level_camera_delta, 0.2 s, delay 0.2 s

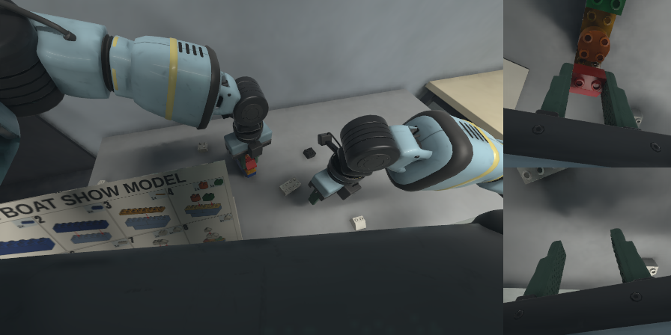R 188 420 176, 0 100 0, 88 0 48, 50. L -8 420 283, 0 100 -1, 88 0 48, 31. Base. Head -4 58. Camera 502, 0 85 53, 100 0 0

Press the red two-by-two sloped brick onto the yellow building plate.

R500500500500500500500 L499517502500500500469 B500500500 E500500
